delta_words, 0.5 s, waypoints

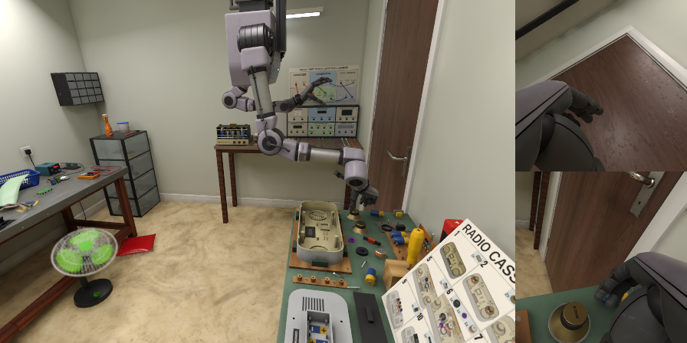R 388 517 934, -8 98 20, 83 -5 55, 55, tips 15 12 124, 24 82 126, 5 82 125, -11 40 66, -27 38 59. L 356 102 1407, 93 17 -32, -18 98 -1, 96, tips 15 12 123, 26 -105 124, 5 -106 125, -16 -106 122, -40 -102 103. Base. Camera 590, -1 35 94, 100 4 0

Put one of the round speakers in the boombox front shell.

R down 36 away 33 close 1t500500500i500500500m500499500r500500501l500500501 L right 1 tipaway 0i500500500m500500500
